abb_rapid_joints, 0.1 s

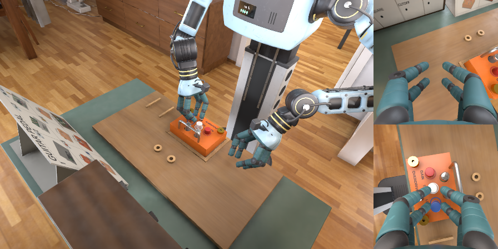R joints 16 14 -39 114 33 -96 59, 396 -4 108, 11 37 -92, 98 -17 5, 16, tips 18 -16 131, 19 16 131, -19 17 131, -19 -17 131. L joints 22 74 -53 129 33 -44 131, 449 217 120, 58 -27 -77, -42 -91 0, 24, tips 19 20 131, 19 -21 131, -19 -20 131, -19 20 131. Torso joints 706. Base. Camera 875 367 665, -54 -46 -71, -68 73 5
T_ROB_R: MoveAbsJ [16.0,14.0,-38.6,113.9,33.3,-95.6,58.8], vmax, fine, tool0;
T_ROB_R: g_MoveTo 15.9;
T_ROB_R: Set_thumb [18.4,-16.0,131.0];
T_ROB_R: Set_index [18.6,16.1,131.1];
T_ROB_R: Set_middle [-18.6,16.6,131.2];
T_ROB_R: Set_ring [-18.6,-16.8,131.3];
T_ROB_L: MoveAbsJ [22.3,74.4,-53.4,129.2,33.1,-43.8,131.3], vmax, fine, tool0;
T_ROB_L: g_MoveTo 24.2;
T_ROB_L: Set_thumb [18.7,19.9,131.0];
T_ROB_L: Set_index [18.6,-20.6,130.9];
T_ROB_L: Set_middle [-18.6,-20.1,131.2];
T_ROB_L: Set_ring [-18.6,20.2,131.3];
Set_torso [706.0];
Set_base [0.0,0.0,0.0];

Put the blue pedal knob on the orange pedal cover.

T_ROB_R: MoveAbsJ [15.9,13.9,-38.9,113.3,33.0,-94.9,58.6], vmax, fine, tool0;
T_ROB_R: g_MoveTo 15.8;
T_ROB_R: Set_thumb [18.4,-16.2,131.0];
T_ROB_R: Set_index [18.6,15.9,131.3];
T_ROB_R: Set_middle [-18.6,10.9,129.4];
T_ROB_R: Set_ring [-18.6,-10.0,129.3];
T_ROB_L: Set_ring [-18.6,19.8,131.4];
Set_base [-0.1,0.2,0.0];
